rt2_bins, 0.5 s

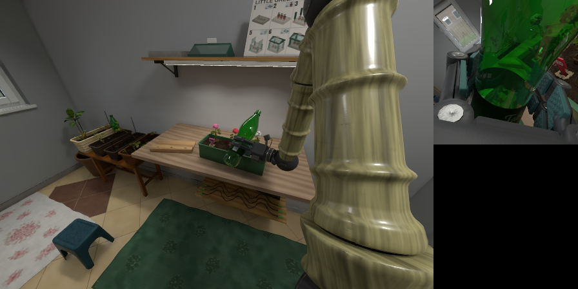R 626 -426 208, 92 40 -4, 23 -60 -76, 68. Base. Head -28 31. Camera 130 -42 579, 76 -40 -52, -47 -88 0

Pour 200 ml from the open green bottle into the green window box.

0 95 38 157 69 107 94 108 128 128 128 128 128
